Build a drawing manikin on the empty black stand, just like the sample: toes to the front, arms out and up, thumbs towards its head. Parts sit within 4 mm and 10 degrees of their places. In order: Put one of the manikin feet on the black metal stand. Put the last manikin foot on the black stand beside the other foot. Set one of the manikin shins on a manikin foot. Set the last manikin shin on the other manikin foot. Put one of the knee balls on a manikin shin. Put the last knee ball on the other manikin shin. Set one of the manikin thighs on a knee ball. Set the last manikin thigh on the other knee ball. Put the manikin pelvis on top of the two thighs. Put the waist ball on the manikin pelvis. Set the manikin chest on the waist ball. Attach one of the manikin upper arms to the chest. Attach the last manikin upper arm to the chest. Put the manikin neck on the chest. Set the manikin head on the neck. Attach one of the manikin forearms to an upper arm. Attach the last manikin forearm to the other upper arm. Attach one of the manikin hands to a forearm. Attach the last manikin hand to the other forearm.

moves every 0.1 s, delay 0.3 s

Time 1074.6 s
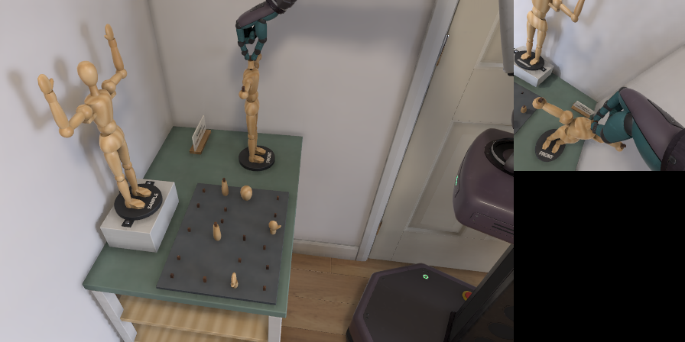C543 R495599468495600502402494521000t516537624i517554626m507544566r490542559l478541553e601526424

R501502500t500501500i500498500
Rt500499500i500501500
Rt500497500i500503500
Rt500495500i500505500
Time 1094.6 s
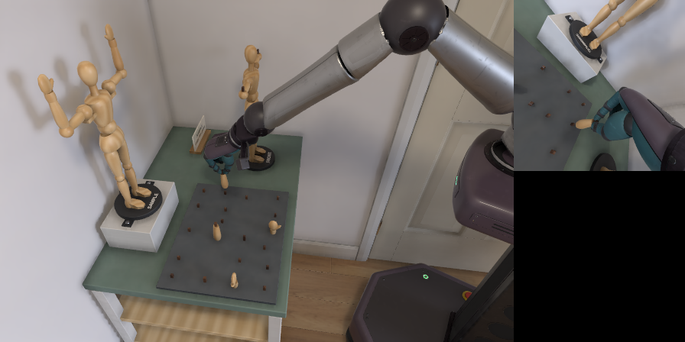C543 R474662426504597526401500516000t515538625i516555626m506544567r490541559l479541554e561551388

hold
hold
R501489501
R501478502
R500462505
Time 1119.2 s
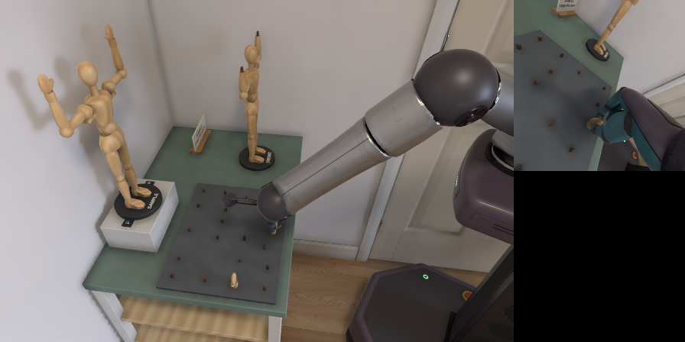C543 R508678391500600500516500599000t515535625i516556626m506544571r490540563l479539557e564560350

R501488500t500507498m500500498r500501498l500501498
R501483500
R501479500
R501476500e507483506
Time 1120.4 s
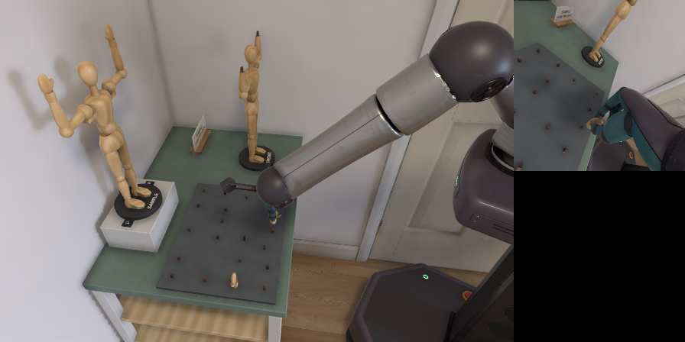C543 R508667391500600500516499599000t515535625i516556626m506544567r490541559l479541553e567552352

R500468506500490500500
R498461508500485500500
R497456512500481500500
R496454515501479500500
R495454518501478500500
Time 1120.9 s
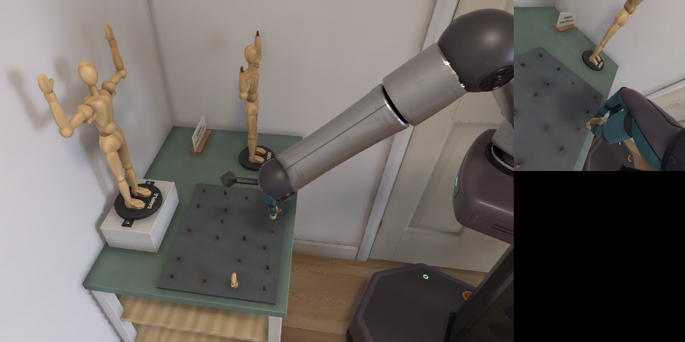C543 R508662391500600500511500599000t515535625i516556626m506544567r490541559l479541553e570548353

R495454520501478500500t502507498m500500499
R494455521501478500500
R494455521501478500500
R494456522500478500500
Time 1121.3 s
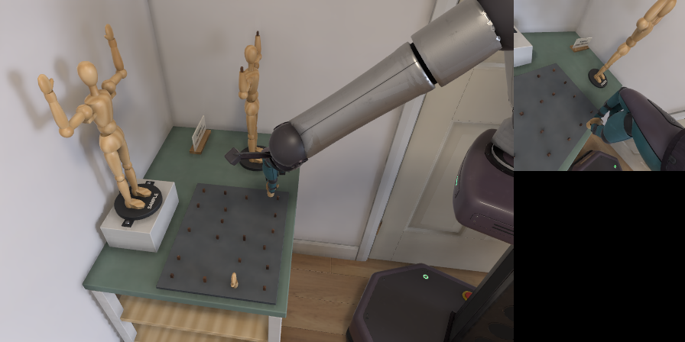C543 R506646396500600501485499599000t515535625i516556626m506544567r490541559l479541553e578535358

R493456523500478501500
R493456525500478501500
R492456525501478501500
R492457525501478501500
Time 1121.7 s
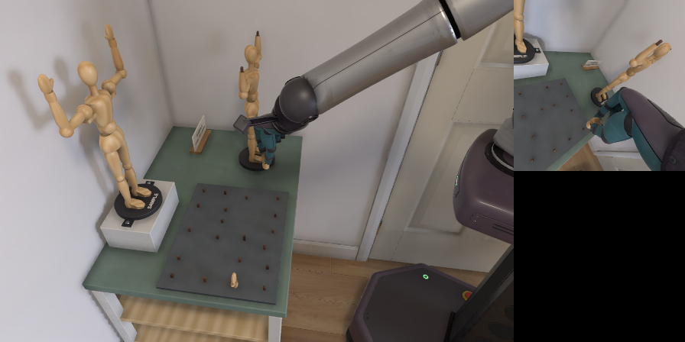C543 R503629404501600502458499591000t516535625i516557626m506544566r490541559l479541553e587525366

R492458525500478501500
R493458526500478500500
R492458528500477500500
R492459528501477501500
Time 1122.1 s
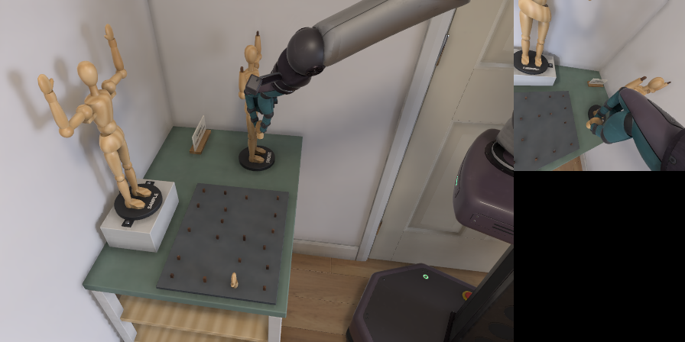C543 R500614413499600502435498576000t516535625i516557626m506544566r490541559l479541553e596518377

R491459529500477501500
R491460529500478501500
R491460530500478501500
R492464529500479501500
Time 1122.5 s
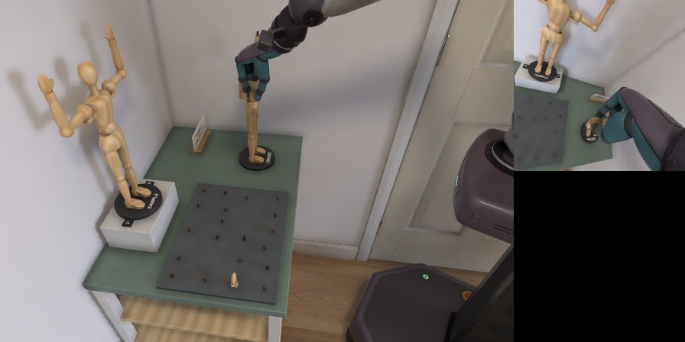C543 R496599423499600502416498555000t516535625i516557626m506544566r490541559l479541553e602515389

R493469527500481501500
R494480523500487501500
R496490518500493501500
R498497510500497500500
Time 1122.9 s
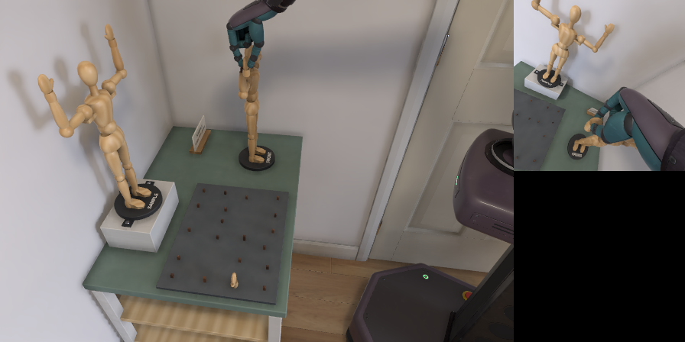C543 R492585433498600502405497530000t516535625i516557626m506544566r490541559l479541553e604516401

R500499505
hold
hold
hold
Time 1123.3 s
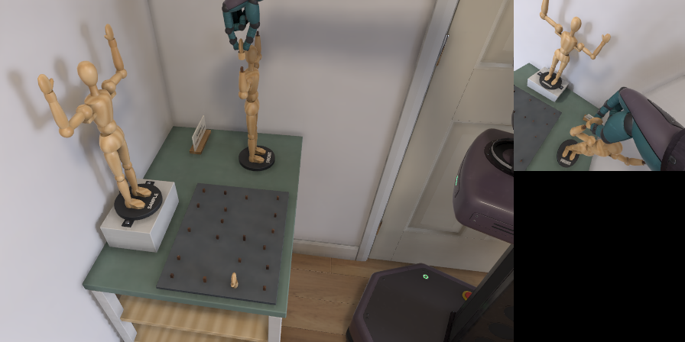C543 R490580440497600502402497519000t516535625i516557626m506544566r490541559l479541553e602518407

R502504500
R502508500501500501500
R501511500
R501510500
R501509500t500506498i501492497
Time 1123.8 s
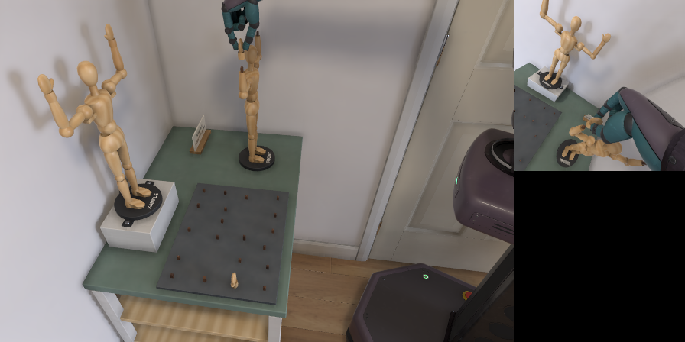C543 R490581440497600502402497518000t516535625i516557626m506544566r490541559l479541553e602518408

R502507500
R502506500
R502505500
hold
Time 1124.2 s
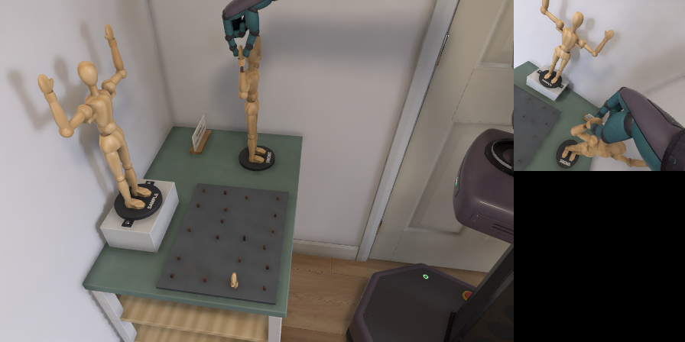C543 R490585440496600502402496518000t516535625i516556626m506544566r490541559l479541553e602518408

R501501501
hold
hold
R502499500
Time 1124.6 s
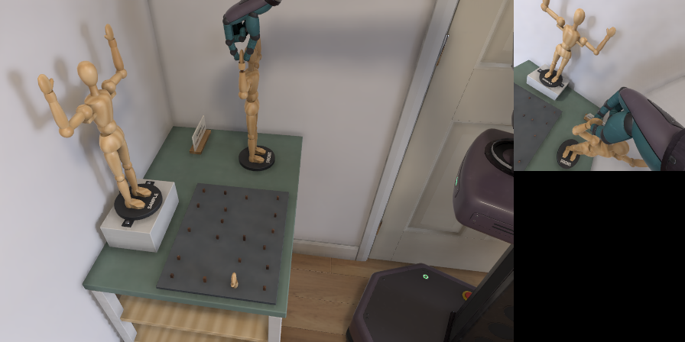C543 R490587440497600502402496518000t515535624i516556626m506544566r490541559l479541553e602519408

hold
R502501500
R502504500
R501505500
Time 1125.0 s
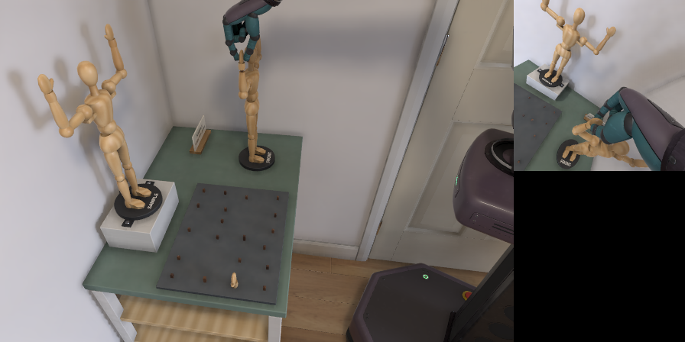C543 R490587440497600502402496518000t515535624i516556626m506544566r490541559l479541553e601519408

R501504500t500505499i500495499
Rt500502500i500498500
R502501500t500499500i500501500
Rt500497500i500503500
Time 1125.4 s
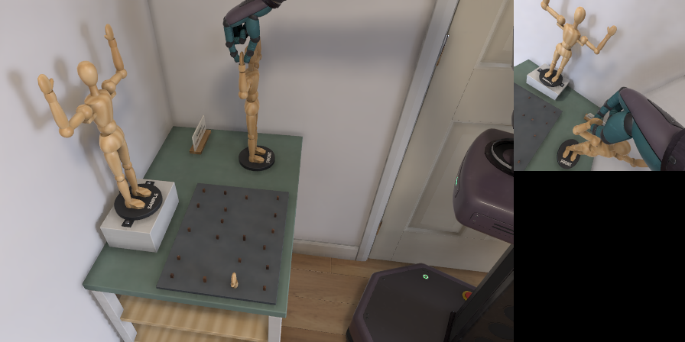C543 R490588440496600502402496518000t515535624i516556626m506544566r490541559l479541553e601519408

Rt500495499i500505499
Rt500492499i499509499m500499503r500500502l500499502
Rt500496500m500498504l500499504
Ri499504500m500498504
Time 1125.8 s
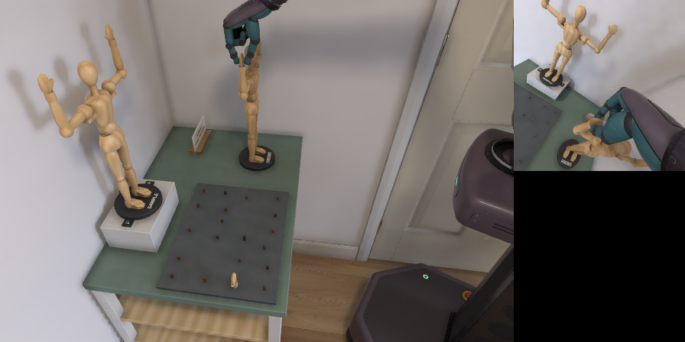C543 R490589440497600502402496518003t515533625i516557626m506544566r490541559l479541553e601519408

Rm500500502r500500502l500499504
Rm500500502l500500502
Rr500500502
Rm500500502r500500502l501500501
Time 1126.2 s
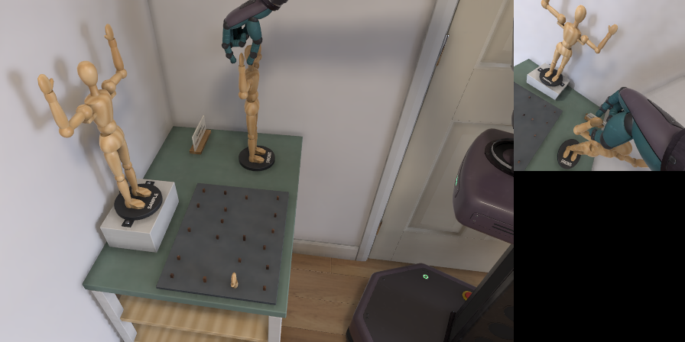C543 R490589440497600502402496518012t515527624i515566625m507542570r490541561l478540557e601519408

hold
Rm500501501r500500502
R501498500m500501501
R501494500
R502489500m499501501r500499501
R502482501
R502480498m500501501
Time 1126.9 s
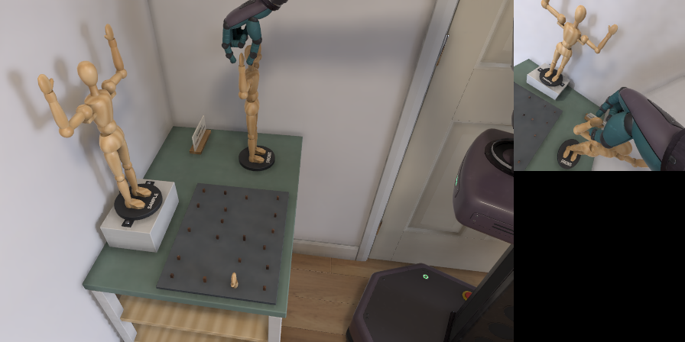C543 R490589440497600502402496518012t515527625i515566625m507542573r490541565l479539560e601519408

R500487487
R499500473501500500500
R498516460502500499500
R498528452503500499500
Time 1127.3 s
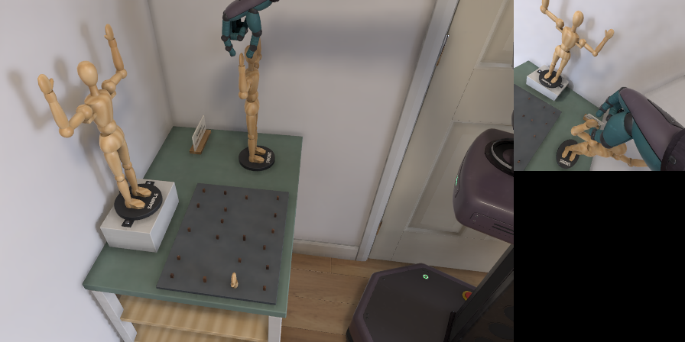C543 R490584440496600502402496518012t515527625i515566625m506543574r491540566l479539560e602518408

R497535449504499499500
R497537449504499499500
R498539450504500499500
R498540451503500499500
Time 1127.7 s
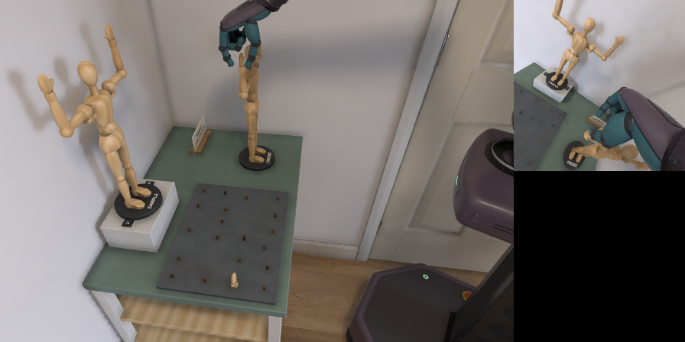C543 R489588428497600504402497518012t515527625i515566625m507543574r491540566l479539560e602517402

R498541451503500499500
R498541452504500499500
R498542453504500499500
R498541453504500499500
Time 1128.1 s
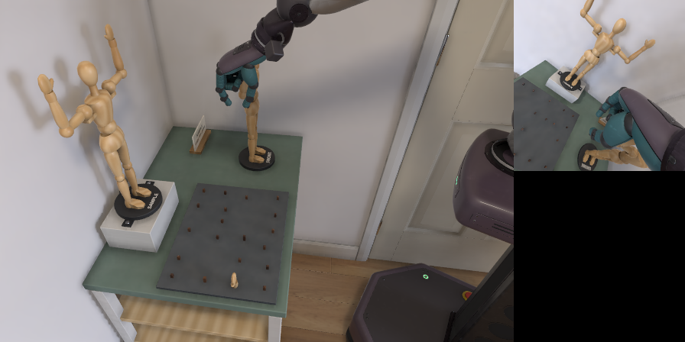C543 R488602410499600509402497518012t515527625i515566625m507543574r491540566l479539560e598517393

R498543454504500498500
R498543454
R498544455504500499500
R498544456504500499500
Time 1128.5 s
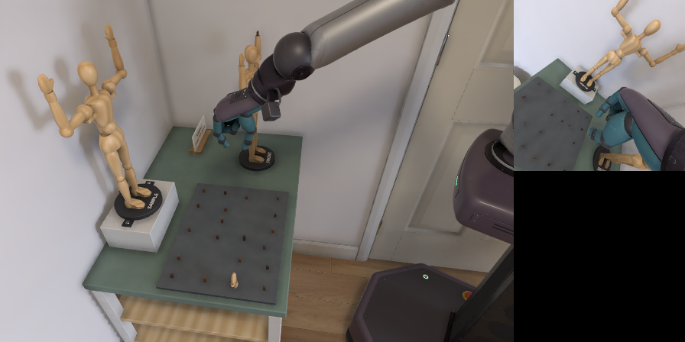C543 R486618392500599514402498517012t515527625i515566625m507543574r491540566l479539560e590521381

R498545456504499499500
R498546457504499499500
R498547458504500499500
R498547460503500499500
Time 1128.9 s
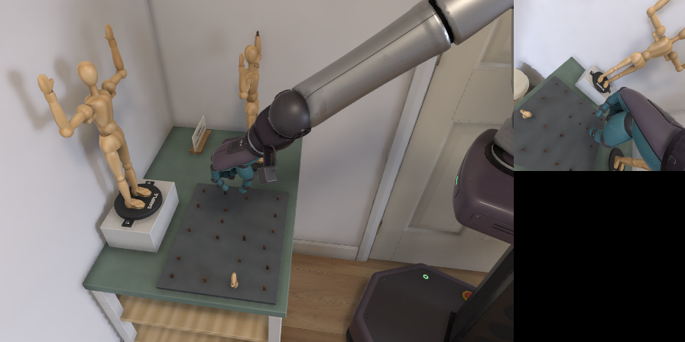C543 R485634376502598518402499517012t515527625i515566625m507543574r491540566l479539560e582529365

R498546465503500500500
R499543472503500500500
R500535481
R501526489501500500500
